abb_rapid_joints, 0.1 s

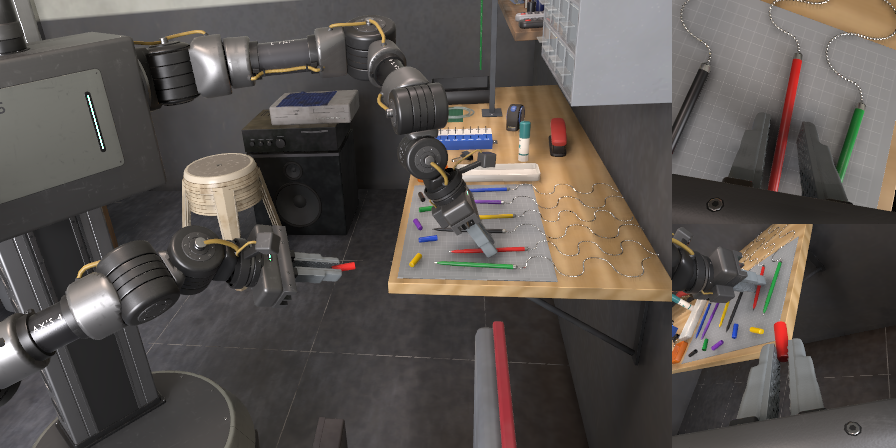R joints 50 0 -60 90 -36 -28 -92, 525 228 88, 30 88 -37, 74 -46 -50, 9. L joints 94 59 -110 93 -65 -30 -15, 586 541 15, 39 36 -84, 68 -73 0, 24. Torso joints 567. Camera 1111 -234 531, -69 57 -44, 67 74 -9
T_ROB_R: MoveAbsJ [50.1,0.0,-59.8,90.4,-36.0,-28.1,-92.4], vmax, fine, tool0;
T_ROB_R: g_MoveTo 9.1;
T_ROB_L: MoveAbsJ [93.9,58.6,-110.0,92.9,-65.2,-30.3,-15.1], vmax, fine, tool0;
T_ROB_L: g_MoveTo 23.7;
Set_torso [567.1];

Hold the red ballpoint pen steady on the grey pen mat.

T_ROB_R: g_MoveTo 0.0;
T_ROB_L: MoveAbsJ [93.8,58.6,-110.0,92.9,-65.1,-30.3,-15.2], vmax, fine, tool0;
T_ROB_L: g_MoveTo 0.0;
